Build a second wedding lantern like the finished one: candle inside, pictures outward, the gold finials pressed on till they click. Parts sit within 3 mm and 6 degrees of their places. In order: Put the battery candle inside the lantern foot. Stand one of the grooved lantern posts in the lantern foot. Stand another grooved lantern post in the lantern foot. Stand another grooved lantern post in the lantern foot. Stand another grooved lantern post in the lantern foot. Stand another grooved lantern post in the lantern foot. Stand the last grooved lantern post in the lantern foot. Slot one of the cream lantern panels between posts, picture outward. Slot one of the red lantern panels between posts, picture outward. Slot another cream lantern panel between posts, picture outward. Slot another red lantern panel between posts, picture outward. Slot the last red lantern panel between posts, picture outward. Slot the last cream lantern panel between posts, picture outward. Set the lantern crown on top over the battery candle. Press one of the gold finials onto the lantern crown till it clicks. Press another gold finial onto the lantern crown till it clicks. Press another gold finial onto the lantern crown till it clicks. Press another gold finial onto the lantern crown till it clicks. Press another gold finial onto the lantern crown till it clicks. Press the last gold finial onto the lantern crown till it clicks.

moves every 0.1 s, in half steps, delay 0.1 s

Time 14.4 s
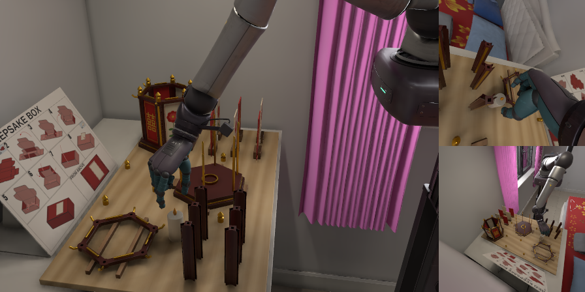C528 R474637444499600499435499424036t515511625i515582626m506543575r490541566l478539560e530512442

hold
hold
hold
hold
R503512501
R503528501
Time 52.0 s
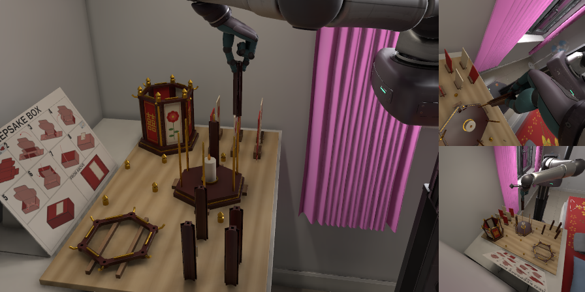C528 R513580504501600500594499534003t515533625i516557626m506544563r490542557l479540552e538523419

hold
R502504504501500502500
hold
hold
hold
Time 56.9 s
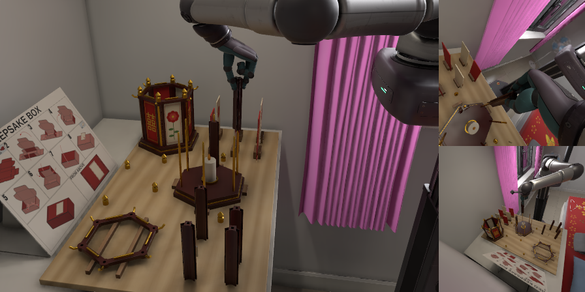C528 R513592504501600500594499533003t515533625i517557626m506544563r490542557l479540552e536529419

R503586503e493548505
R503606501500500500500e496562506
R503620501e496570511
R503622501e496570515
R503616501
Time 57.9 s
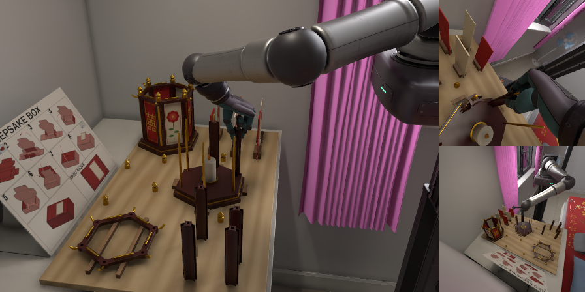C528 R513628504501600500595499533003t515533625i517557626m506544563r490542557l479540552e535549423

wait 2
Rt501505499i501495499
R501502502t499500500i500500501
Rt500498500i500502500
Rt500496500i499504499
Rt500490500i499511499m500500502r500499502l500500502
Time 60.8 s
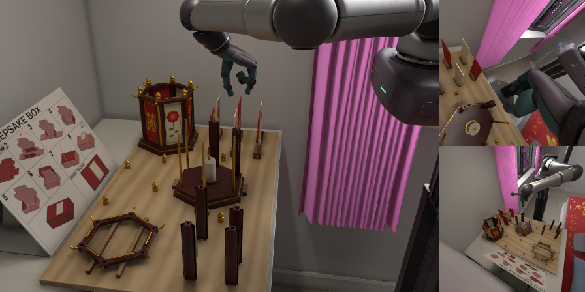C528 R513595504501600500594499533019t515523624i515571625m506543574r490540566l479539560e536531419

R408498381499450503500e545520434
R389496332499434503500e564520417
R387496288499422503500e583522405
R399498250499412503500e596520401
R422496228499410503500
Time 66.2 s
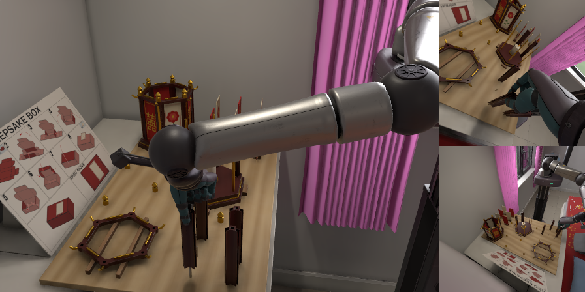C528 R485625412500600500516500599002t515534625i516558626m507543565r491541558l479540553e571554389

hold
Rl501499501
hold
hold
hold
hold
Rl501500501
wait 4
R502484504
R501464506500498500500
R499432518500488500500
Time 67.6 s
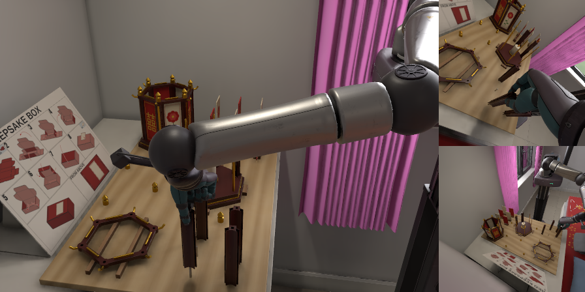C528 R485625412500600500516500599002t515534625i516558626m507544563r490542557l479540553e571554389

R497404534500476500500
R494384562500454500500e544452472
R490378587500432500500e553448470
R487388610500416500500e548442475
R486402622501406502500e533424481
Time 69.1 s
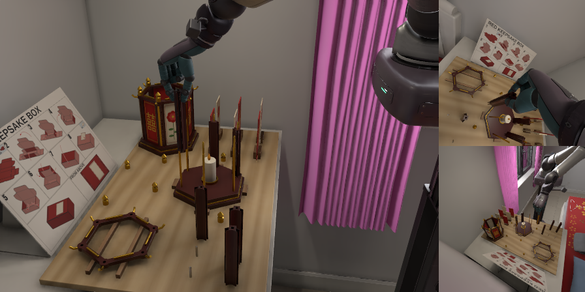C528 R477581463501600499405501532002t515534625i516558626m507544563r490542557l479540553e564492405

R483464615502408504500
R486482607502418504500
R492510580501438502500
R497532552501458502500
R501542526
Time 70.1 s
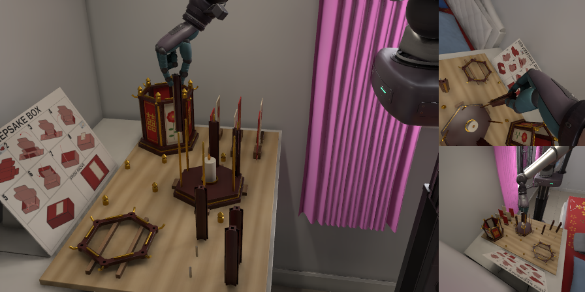C528 R473582488500600499407500464002t515534625i516558626m507544563r490542557l479540553e542488440

hold
R501500502
R502502504503502501500
R502504504
R503506503
R503508501
R503508501e492512497
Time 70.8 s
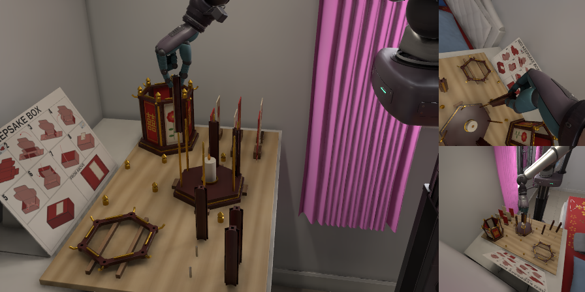C528 R473583488500600500406500465002t515534625i516558626m507544563r490542557l479540553e542488439

R503510503
R503508501
R503508501
R503508501
hold
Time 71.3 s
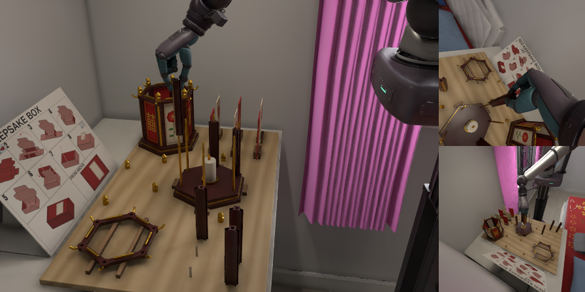C528 R473586488500600500406500465002t515534625i516558626m507544563r490542557l479540553e541490439

R503502503
hold
hold
R503512501
R503526501
R503544501
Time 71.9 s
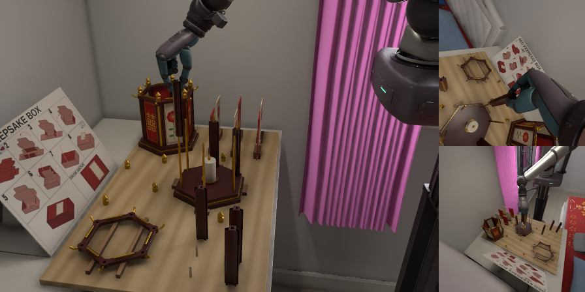C528 R473587488500600500406500465002t515534625i516558626m507544563r490542557l479540553e541490439

R503554501
R503570501e473544508
R503586501e468556507
R503606503e462570512
R503618501e461580515
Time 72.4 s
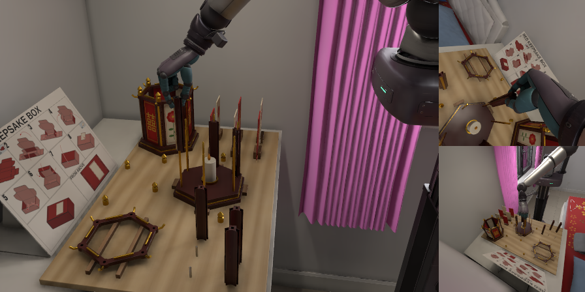C528 R473599488500600500406500465002t515534625i516558626m507544563r490542557l479540553e536497440

R503622503e462582519
R503616503e467582519
R503592501e475564518
R503564501e483548512
R503534501e491530504
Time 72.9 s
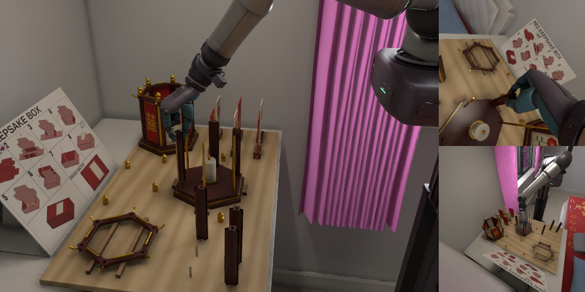C528 R473623488500600500406500465002t515534625i516558626m507544563r490542557l479540553e529513444

Re496518500
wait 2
Rt501508498i501492498l500499501
R503502501t500503499i500497499l500500501
Rt500499500i500501500l500501500
Rt500497500i500503500l500501500
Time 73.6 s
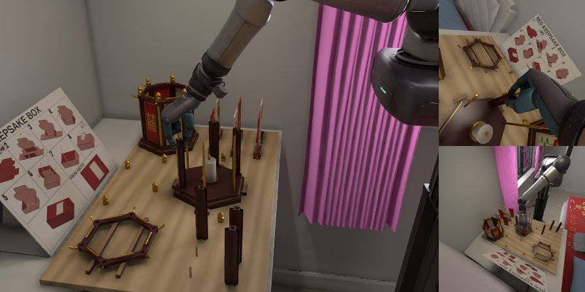C528 R473627488500600500406500465003t515534625i516558626m507544563r490542557l479539553e528516444

Rt500495500i499505500
Rt500488499i499513499m500501504r500498503l500500502
Rt500491500i499510500m500499506r500498506
Rt500495500m499499511r500499506l501498503
Ri500501500m499499510r500500504l501498503
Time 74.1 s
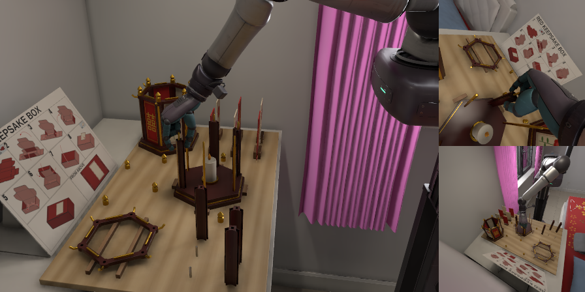C528 R473628488500600500406500465019t515523624i515569625m507545566r490540560l478540554e528517444

R503488501m499501508l501499503
R503472501m500501503r500500502
R503450497500496500500m500500499r500500502
R508432488500490500500r500500502l500500501
R518428457500470500500l500500501
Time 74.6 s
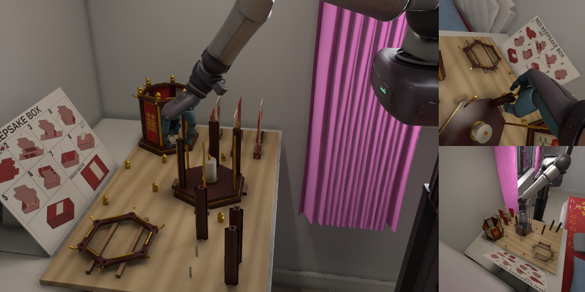C528 R473624488500600500406500465019t515523625i515571625m506544576r490540565l479539558e529514443

R533438420500444500500e525454467
R547460383500420500500e524472459
R556482359499404498500e522486451
R561504351499398498500e519502448
R560522349499396498500e517516444
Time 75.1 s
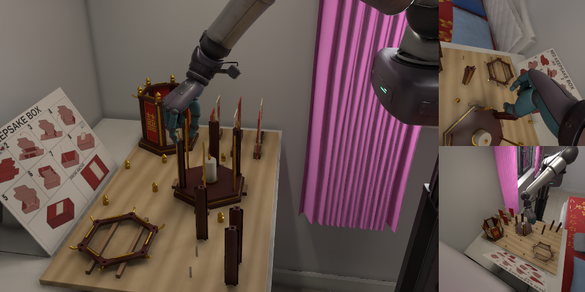C528 R479613471500600501427500431019t515523625i515570625m506543574r490540566l478539559e534505436

R555542367497408499500e511532449
R545560393497424499500e502546460
R531560432497450499500e496546476
R517554464e492540491
R510534487500490500500e494526496
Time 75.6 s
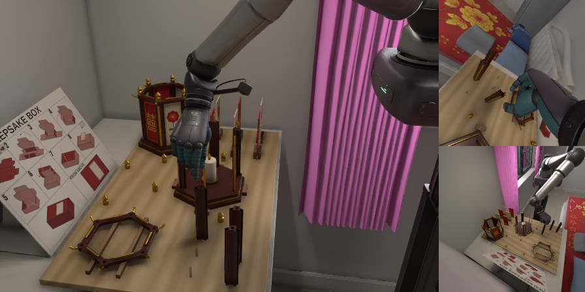C528 R489622445500600500480500402019t515523625i515570625m506543574r490540566l478539559e536511427

R503518497
hold
hold
hold
R503516503498500501500t500503500i500497500
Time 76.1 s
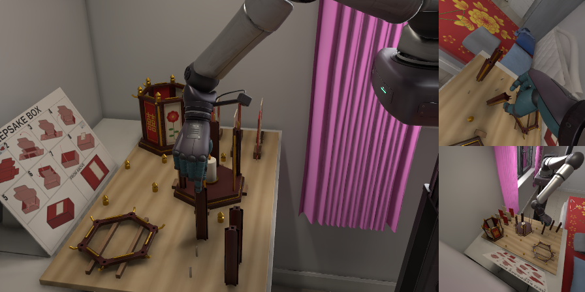C528 R490626443500600500485500401019t515523625i515570625m506543574r490540566l478539559e535514426

R503532503498502501500t500506500i500495500
R503542503i500495500
R502538504t500505500i500495500
R502524504t500505500i500495500
Rt500505500i500495500
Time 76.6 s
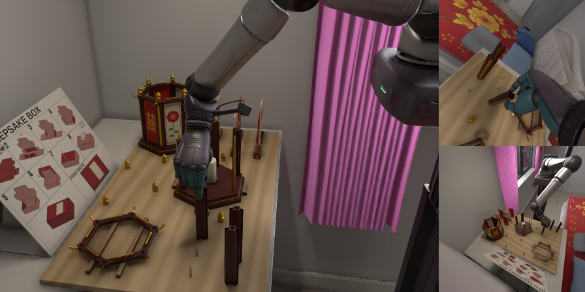C528 R490632443500600500484500401011t515529625i515565626m506543574r490540566l478539559e534518428

R503502501t500505500i500494500
Rt500505500i501494500
Rt500505500i501494500
Rt501504498i501496498
Rt501509497i501492497m500500497r500500497l501501498
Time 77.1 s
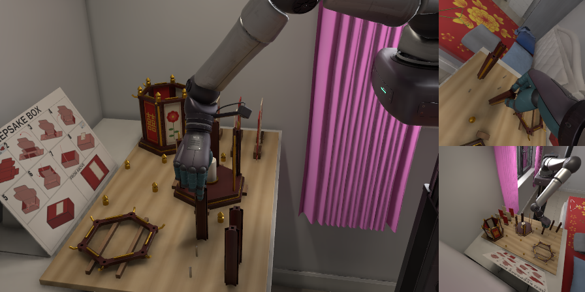C528 R490634444500600500484500401003t515534625i516559627m506543574r490540566l478539559e533519428

Ri501492496
R503490501t501510497i501491497m500500497r500500497l501501497e502500495
R503478501m500500497r500500497l501501498e506490493
R503462501m500500497l501500498e509478492
R503452503m500500497r500500497l500500498e511468495
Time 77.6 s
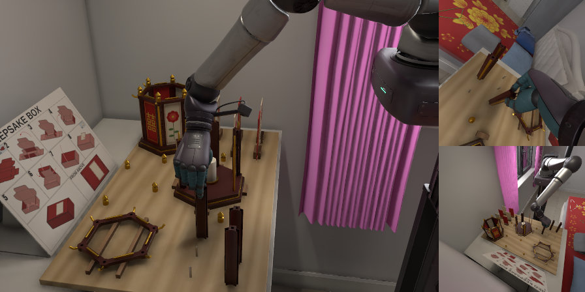C528 R490633443500600500484500401002t515534624i516559625m506544571r490540562l479540556e534518427

R502454504e509472496
R502464504m500500497r500501497l500500498
R501478502
Rm500500497r500501497l500501498
R503496501
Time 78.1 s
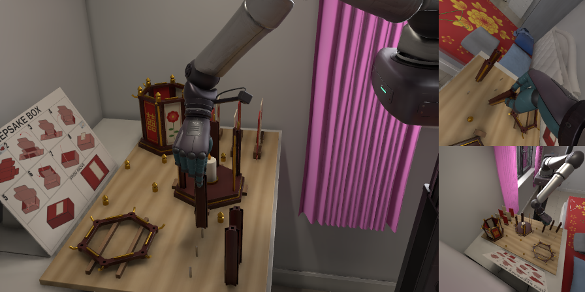C528 R490625444500600500484500401002t515534624i516559625m506544567r490541558l479540553e536513426

Rm500500497r500501498
hold
Rm500501498r500501499l500501499
Rl501499501
Rl501499501
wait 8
R503482503500502500500
R506464508500510500500
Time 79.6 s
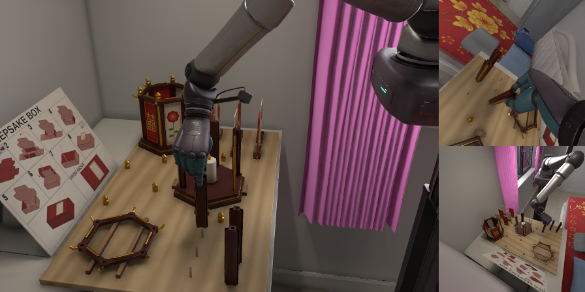C528 R490625444500600500484500401003t515534624i516559625m506545563r490542556l479540552e536513426

R512432523500530500500
R521408537498554501500e539416494
R528394553498576501500e551400493
R534394563498592501500e563398490
R537402569500602500500e572400490
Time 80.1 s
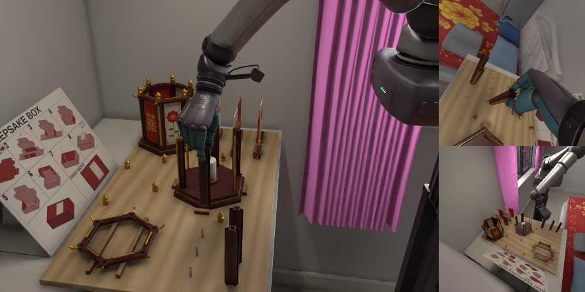C528 R492611448500600499460499409003t515534624i516559625m506545563r490542556l479540552e541500426

R539410573500604500500e578406488
R540416572500606500500e586412486
R540418572500606500500e592418486
R540420572500606500500e601420486
R539420573500606500500e606424493
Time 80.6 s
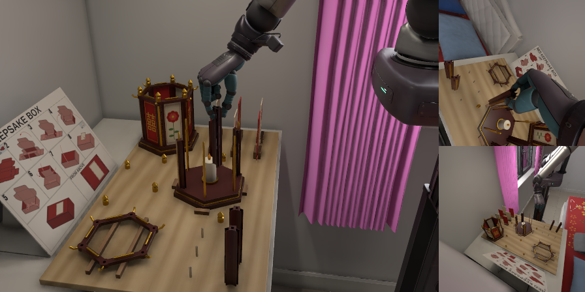C528 R500591464499600500406499467002t515535624i516559625m506545563r490542556l479540552e557481423

R539424573500606500500
R538430571502602499500
R532448562503590501500
R526464554503574501500e556464517
R517482545503560501500e522504475
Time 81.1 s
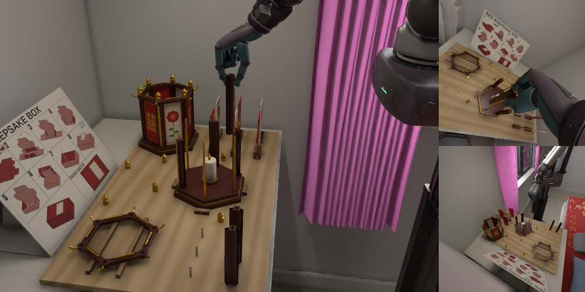C528 R507578476500600499405500532002t515535624i516559625m506545563r490542556l479540552e578465426

R513506534503546501500e492526458
R509528525503534501500
R506538515503522501500
R504536509
hold
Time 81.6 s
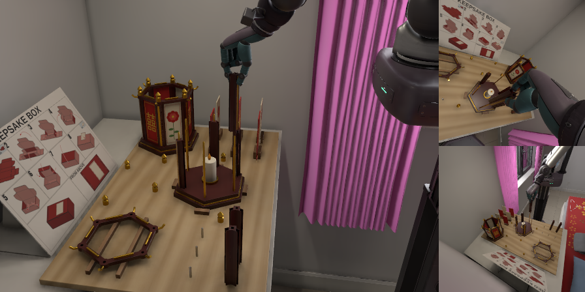C528 R510580483499600501421498561002t515535624i516559625m506545563r490542556l479540552e578468421

R503512503
hold
hold
hold
hold
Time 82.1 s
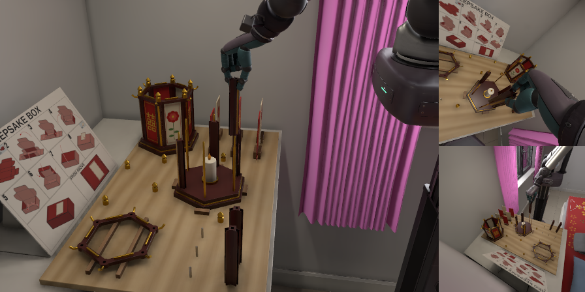C528 R510583483499600502422498562002t515535624i516559625m506545563r490542556l479540552e575470420

hold
R503498503
hold
R503500503
R502502504
R502506504
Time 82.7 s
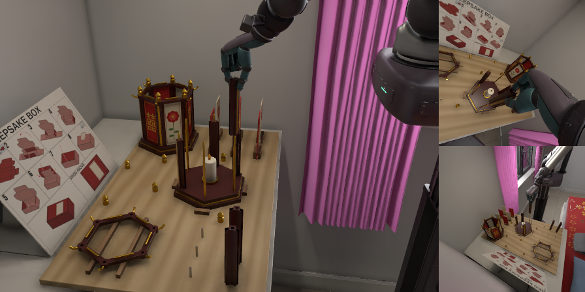C528 R510583484499600502422498562002t515535624i516559625m506545563r490542556l479540552e575470419

R502508504
R503508503500500500500
R503508501
R503508501
R503510503
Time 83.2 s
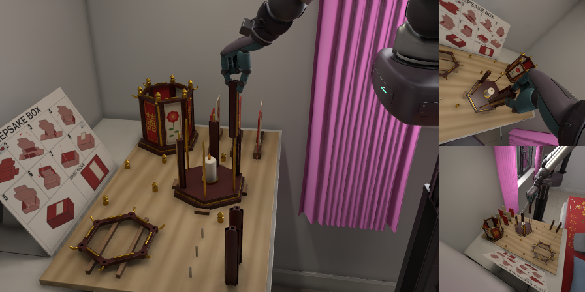C528 R510584484499600502422498562002t515535624i516559625m506545563r490542556l479540552e573473417

R503508503
hold
R503502501
hold
hold
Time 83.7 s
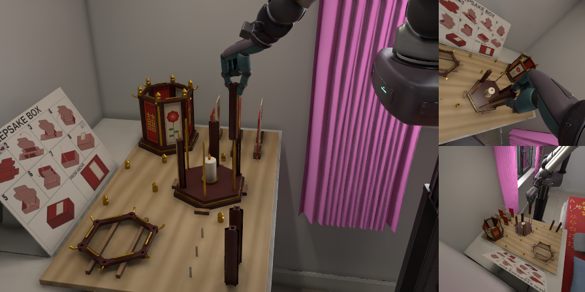C528 R510586484499600502422498562002t515535624i516559625m506545563r490542556l479540552e572475415

hold
R503512503
R503526503
R503542503
R501554502
R501570502
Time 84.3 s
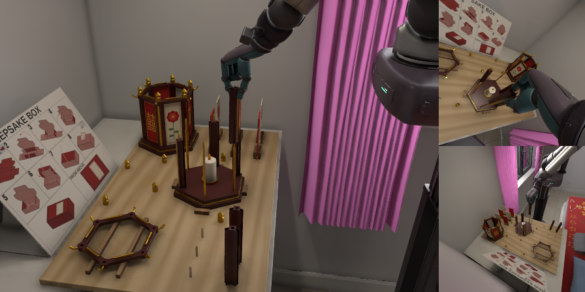C528 R510590484499600502422498562002t515535624i516559625m506545563r490542556l479540552e569481411

R503586503500500500500
R503606503
R503620503
R503624503
R503616503
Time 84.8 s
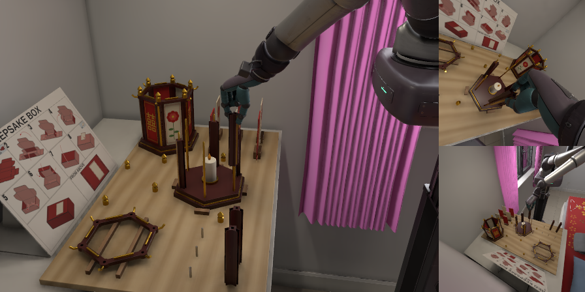C528 R510608483499600502422498562002t515535624i516559625m506545563r490542556l479540552e559507400

R503592503e485606487
R503564503
R503536503
hold
R503504501
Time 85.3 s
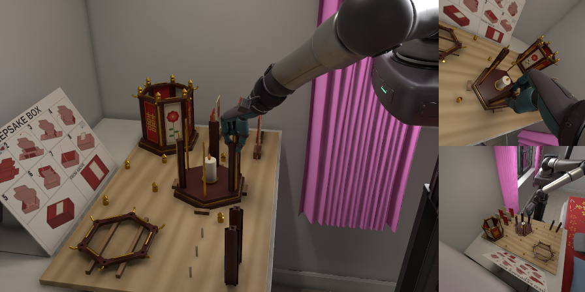C528 R510626484499600502422498562003t515534624i516559625m506545563r490542556l479540552e556528397

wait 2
Rt501505499i501495499
R501502502t501500500i500499500
Rt500498500i500502500
Rt500496500i499504500
Rt499490500i499511500m500500502r500499502l500500502
Rt499490500i499510500m500500505r500497503l500500503
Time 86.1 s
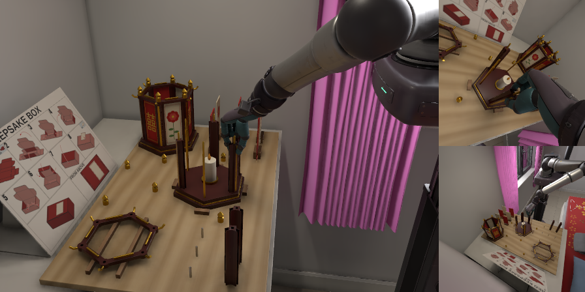C528 R510627484499600502422498562006t515532624i516561626m506545563r490542556l479540552e556529397

Rt500493500m500499509r500499506l500499503
Rm500499505r500499504
R503496501m500498505r500500503l500500502
R503484503i500499500m500500503r500500502l500500502
R503468501r500500502
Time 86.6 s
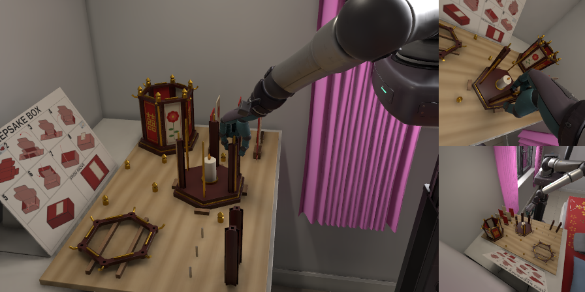C528 R510627484499600502422498562019t515523624i515571626m506543571r490540562l478539556e556529397

R502446495500494500500m500501502r500500502l500500502
R504432483500484500500r500500502
R501432454500460500500r500500502l501500502
R501444419499434498500e553482466
R499462389499412498500e557506460
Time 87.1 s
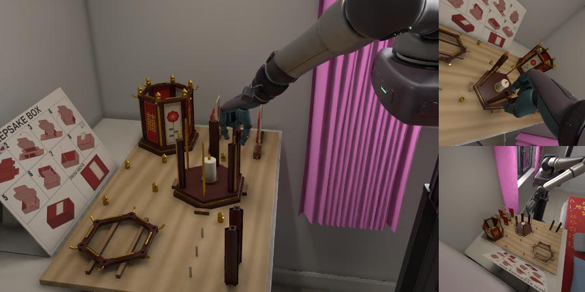C528 R510617481499600502417498555019t515523624i515571626m506543574r490540565l478539559e559521396

R499478374497400499500e546518466
R497492368498394501500
R498500366498390501500
R497504364498390501500
R499506363497390499500
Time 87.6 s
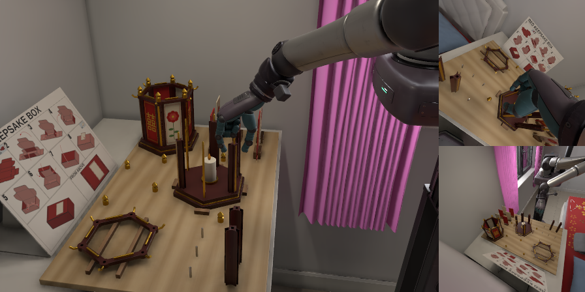C528 R509612455499600501401499490019t515523624i515571626m506544574r490540566l479539559e569524389

R497508364497390499500e513530490
R497510364497390499500e511534491
R498518366499390498500e509536492
R498526367499392498500e503538497
R499542383499404498500e499546498
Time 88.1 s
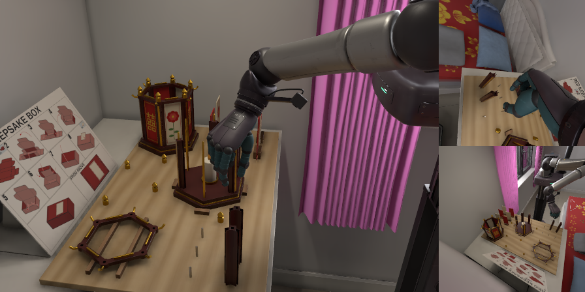C528 R508614430499600501431500428019t515523624i515571626m506544574r490540566l479539559e572530386

R499554404497422499500e496550502
R500556436497448499500e495546502
R501548467
R501532488498490501500
hold
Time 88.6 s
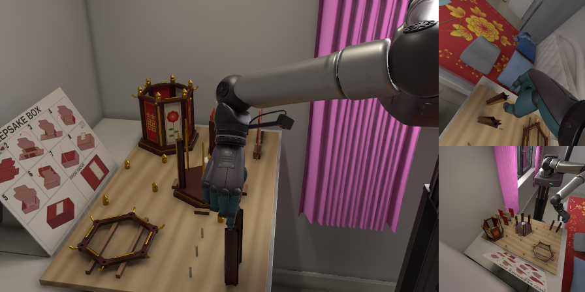C528 R507624408501600500483500401019t515523624i515571626m506544574r490540566l479539559e572539386

hold
hold
hold
R503516503t500505500i500494500
R503532503i500493500
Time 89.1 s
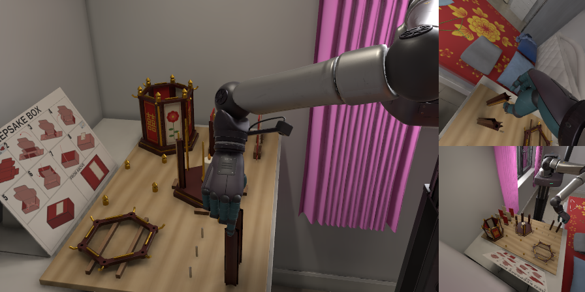C528 R507627408500600500484500401019t515523624i515571626m506544574r490540566l479539559e571540387

R503540503500498500500t500505500i500493500
R503536503t500505500i501493500
R503524503t500504500i501493500
Rt500504500i501493500
Rt500505500i501493500
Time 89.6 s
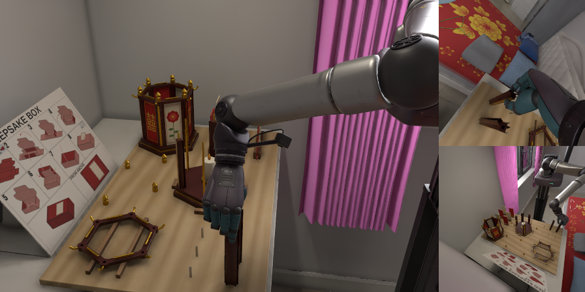C528 R508634408500600500485500401006t515531625i516560626m506544574r490540566l479539559e570544388

Rt500502500
Rt500504499i501494498
Rt500508497i501490496m500500497r500500497l500500498
Rt500510497
Rt501512497i502490497m500500497l501500497
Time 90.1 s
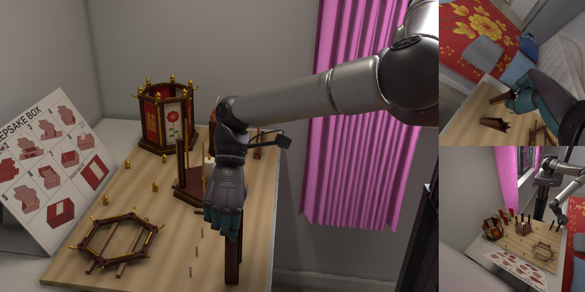C528 R508634408500600500485500401004t515532624i516556626m506544572r490540564l479539558e570544388

R501488502m500500497r500500497l501501497e504502498
R501478502t502510498m500500497
R503462501i501489496m500500497r500500497l500500498
R503454501m500500497r500500497l500500498
R503454501
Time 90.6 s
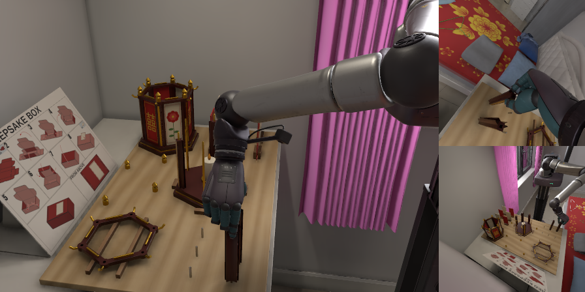C528 R507631408500600500485500401003t515532625i517557626m506544568r491540561l479540555e571543387

R503464501m500500497r499501497l500501498
R503478501
Rm500500497l500501498
hold
Rt501511497m500501498r500501499l500501499
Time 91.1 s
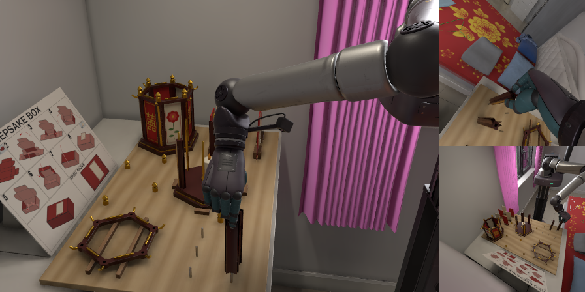C528 R508625408500600500485500401003t515532625i516556626m506544564r490541557l478541552e571539387

hold
hold
Rt501509497i501491497r500501500l501499501
hold
hold
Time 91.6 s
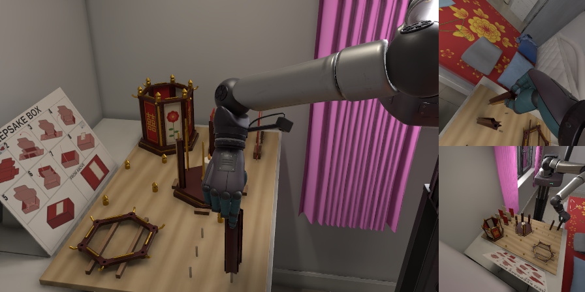C528 R507625408500600500485500401004t515532625i516556626m506545563r490542556l478541552e571539387

hold
hold
Rt501509498l501499501
hold
hold
hold
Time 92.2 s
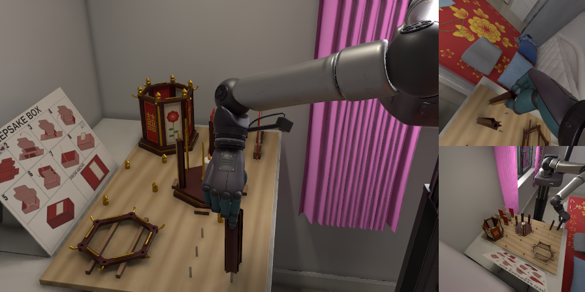C528 R507625408500600500485500401004t515532625i516556626m506545563r490542557l479540553e571539387

R503482503e504496498
R502460504500502500500e508482494
R501418506500506500500
R500384511500514500500e519432494
R497356528500534500500e531416491
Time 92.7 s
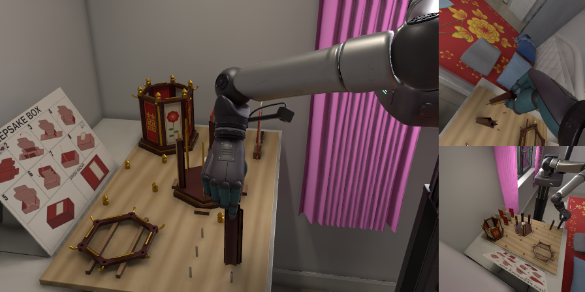C528 R507617408500600500483500401004t515532625i516556626m506545563r490542557l479540553e572536386

R493348544500556500500e540412491
R488366562500580500500e541418495
R485394574500596500500e547436492
R483426582500606500500e547456492
R482448582500608500500e546474491
